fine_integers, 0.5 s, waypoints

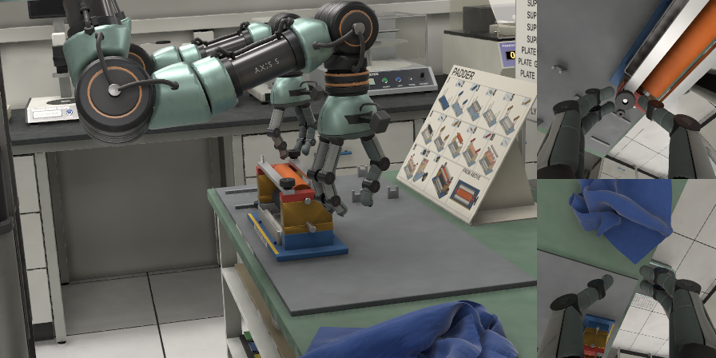R 421 -339 1016, 0 0 -100, -93 -36 0, 36, tips 0 -27 145, 12 26 147, -12 26 147. L 469 227 977, 0 0 -100, -85 -53 0, 32, tips 0 25 145, 12 -24 146, -12 -24 146. Base. Camera 84 -1488 1332, 19 96 -23, 98 -20 -5
42079,-33937,101567,25912,-17690,40,3610,0,-2708,14518,1151,2581,14661,-1152,2644,14686,46916,22696,97659,27478,-15219,30,3192,0,2496,14518,1152,-2428,14641,-1152,-2384,14619,0,0,0

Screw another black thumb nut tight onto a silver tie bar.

42076,-33950,101565,25911,-17689,38,3613,0,-2648,14512,1152,2570,14667,-1151,2634,14692,47071,22530,97584,31346,2152,-14,3210,0,2511,14518,1152,-2445,14621,-1151,-2400,14626,4,9,-2
